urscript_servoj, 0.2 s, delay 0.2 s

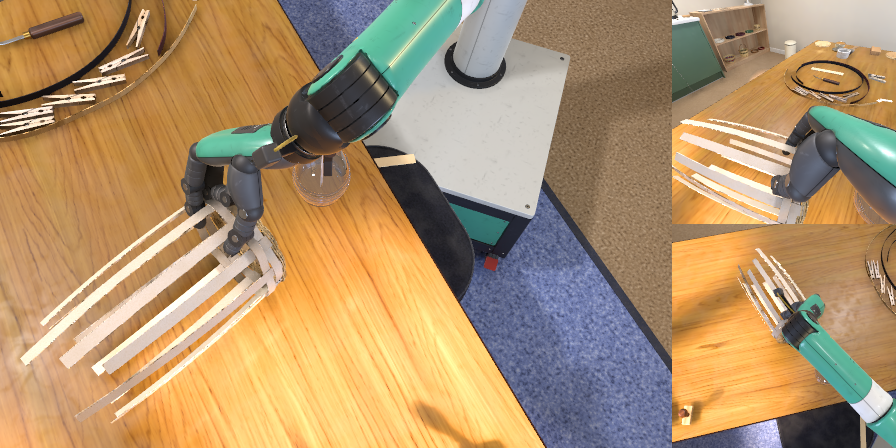R joints 13 32 69 -31 -82 113, 776 -267 166, 53 -3 -85, -39 -90 -21, 24, tips 22 27 153, 22 88 154, 9 54 83. Camera 1107 -51 949, -44 -9 -89, -31 95 6
servoj([0.2245, 0.5586, 1.2063, -0.5429, -1.4239, 1.9708])
rq_move(203)
set_thumb([0.022, 0.027, 0.153])
set_index([0.022, 0.088, 0.154])
set_middle([0.009, 0.054, 0.083])

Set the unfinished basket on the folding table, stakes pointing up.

servoj([0.0564, 0.4511, 1.3005, -0.8010, -1.3684, 2.2699])
rq_move(205)
set_thumb([0.022, 0.028, 0.153])
set_index([0.022, 0.088, 0.155])
set_middle([0.009, 0.055, 0.088])
